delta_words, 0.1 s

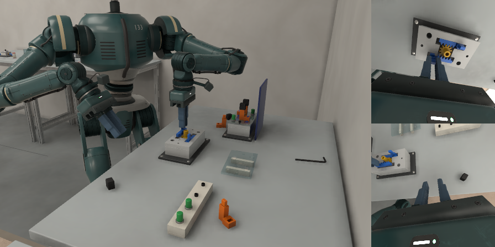R -191 321 789, 62 76 -19, -29 0 -96, 24. L -6 355 946, 0 100 0, -37 0 -93, 11. Base. Camera 438, 0 35 94, 100 -1 0

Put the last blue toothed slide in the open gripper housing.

R right 0 L down 6 close 11 B500500500
